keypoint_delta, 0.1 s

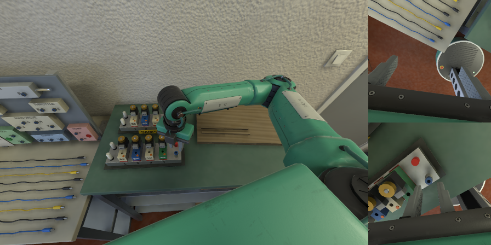R -28 454 282, 0 100 0, 93 0 -37, 26. L -533 276 77, 0 100 0, 94 0 34, 110. Base. Head -20 49. Camera 565, 0 75 66, 100 0 0

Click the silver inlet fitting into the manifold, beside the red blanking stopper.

R521445510465499513538499484 L500500500500500500500500500 B500500500
